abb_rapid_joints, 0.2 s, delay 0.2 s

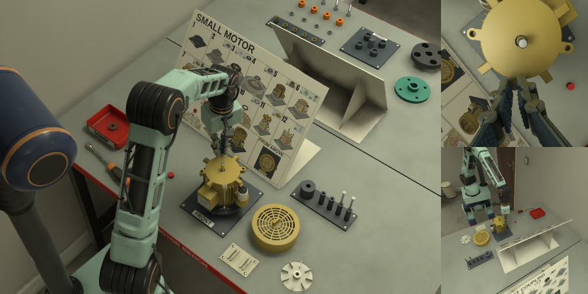R joints -28 30 -9 98 6 52 124, 500 184 179, 0 0 -100, -96 30 0, 9. Torso joints 428. Base. Camera -235 -498 1458, 45 42 -78, 69 -72 1
MoveAbsJ [-28.1,30.3,-9.0,98.0,5.9,52.4,124.0], vmax, fine, tool0;
g_MoveTo 8.8;
Set_torso [427.7];
Set_base [0.0,0.0,0.0];

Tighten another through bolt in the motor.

MoveAbsJ [-32.6,30.6,-14.6,98.1,9.0,52.5,145.3], vmax, fine, tool0;
g_MoveTo 23.8;
